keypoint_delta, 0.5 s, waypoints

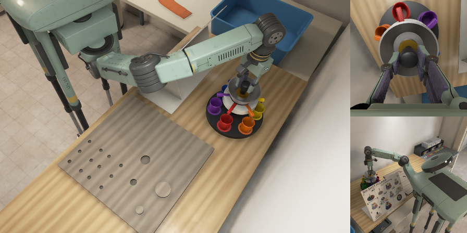R 283 746 603, 0 100 0, -61 0 79, 32. Base. Camera 1826, 3 85 53, 100 -4 0

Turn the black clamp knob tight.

R500500500491500505508500493 B500500500
